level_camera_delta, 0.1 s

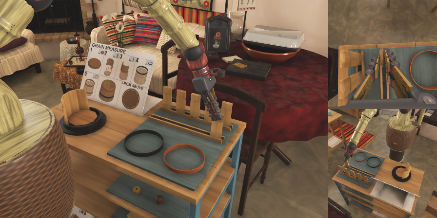R 209 632 1006, 37 90 -22, -52 1 -86, 13. Base. Camera 766, -1 51 86, 100 1 0

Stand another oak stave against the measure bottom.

R500500500500500500487 B500500500
